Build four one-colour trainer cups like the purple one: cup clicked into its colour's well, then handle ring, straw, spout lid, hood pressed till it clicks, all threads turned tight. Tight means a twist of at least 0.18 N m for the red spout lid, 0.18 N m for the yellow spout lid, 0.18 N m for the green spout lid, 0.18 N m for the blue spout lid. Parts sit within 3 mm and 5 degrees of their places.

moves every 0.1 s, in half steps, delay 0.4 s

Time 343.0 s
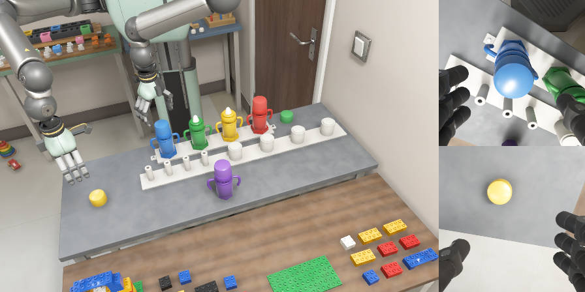C543 R374680429501600500553500416085t500448645i523551646m500551647r477550647e336583488 L430681492500600500573500569086t500554645i523450646m500450647r477450647e496580486

B491501554
B490501562
B489500568
B488500573
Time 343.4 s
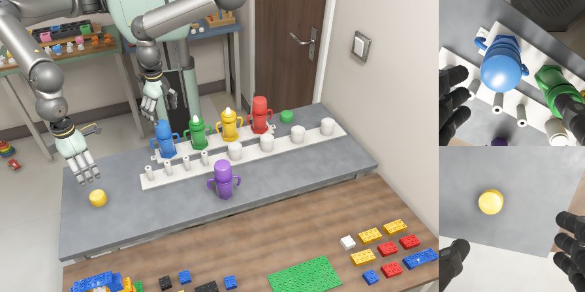C543 R385680427501600500559500420085t500448645i523551646m500551647r477550647e341583484 L436681494501600500568499574085t500552645i523450646m500450647r477450647e501580492

B488500574
B488500571
B488500569
B490500562
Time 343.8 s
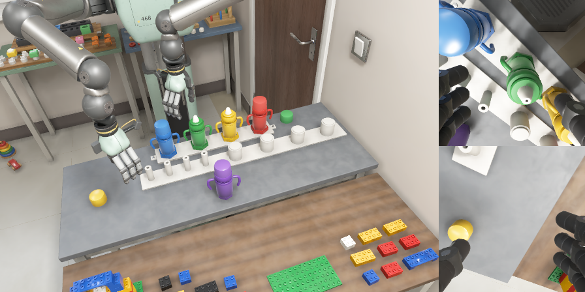C543 R417680426501600500574500433085t500448645i523551646m500551647r477550647e361582475 L454681502500600500552500586085t500552645i523450646m500450647r477450647e517580511

B491500553
B493500542
B495500530
B497500518
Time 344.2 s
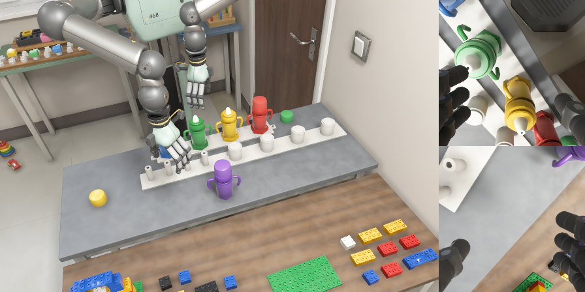C543 R451680433500600500587500450085t500448645i523551646m500551647r477550647e387583468 L471681515500600500532500595085t500552645i523450646m500450647r477450647e531580538

hold
hold
hold
hold
